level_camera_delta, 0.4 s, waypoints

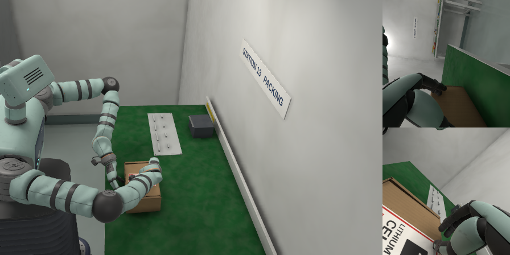R -54 1020 1043, 4 93 38, 8 -38 92, 14, tips 12 27 104, 18 53 105, 4 53 105. L -178 1064 971, 59 80 -12, -10 22 97, 81, tips 13 10 103, 18 -88 105, 3 -89 105. Base. Camera 1123, 6 59 80, 99 -11 0

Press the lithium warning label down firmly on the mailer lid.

R482504499500500500503t501497501i500500500m500500500 L501501501500500500500t500500501i500499500m500500499 B500500500
